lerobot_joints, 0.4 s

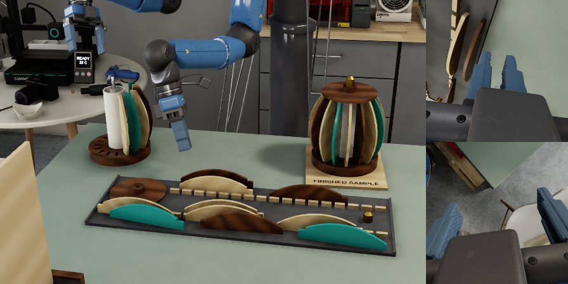R joints -15 23 94 32 -104 -95, 549 23 1072, 3 53 -85, 85 43 31, 94. L joints 30 8 96 -23 -99 -55, 400 498 946, -13 36 -92, -37 -88 -29, 17. Torso joints 802. Base. Camera 755 1780 1593, -28 -85 -43, -94 33 -2
{"right_j1.pos": -14.6, "right_j2.pos": 23.3, "right_j3.pos": 94.0, "right_j4.pos": 31.5, "right_j5.pos": -103.8, "right_j6.pos": -95.5, "right_grip.pos": 100, "left_j1.pos": 30.0, "left_j2.pos": 7.9, "left_j3.pos": 96.0, "left_j4.pos": -22.6, "left_j5.pos": -99.0, "left_j6.pos": -54.7, "left_grip.pos": 18, "t1.pos": 802.5, "forward.pos": 0.0, "left.pos": 0.0, "turn_left.pos": 0.0}

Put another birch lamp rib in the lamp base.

{"right_j1.pos": -14.6, "right_j2.pos": 23.3, "right_j3.pos": 94.0, "right_j4.pos": 31.5, "right_j5.pos": -103.8, "right_j6.pos": -95.5, "right_grip.pos": 100, "left_j1.pos": 35.5, "left_j2.pos": 20.6, "left_j3.pos": 77.2, "left_j4.pos": -28.4, "left_j5.pos": -102.5, "left_j6.pos": -70.0, "left_grip.pos": 18, "t1.pos": 802.5, "forward.pos": -0.1, "left.pos": 0.0, "turn_left.pos": 0.0}
